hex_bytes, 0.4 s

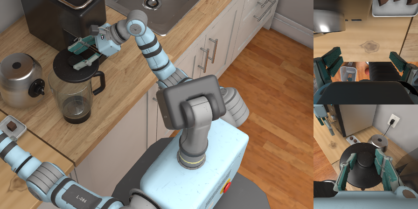R -223 1213 1001, -81 58 -10, -21 -13 97, 51. L -450 1366 702, 0 100 0, 59 0 80, 120. Camera 2401, 2 83 56, 100 -2 0

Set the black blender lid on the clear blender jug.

7AD70C9A6800800800A7A800801800800800800000
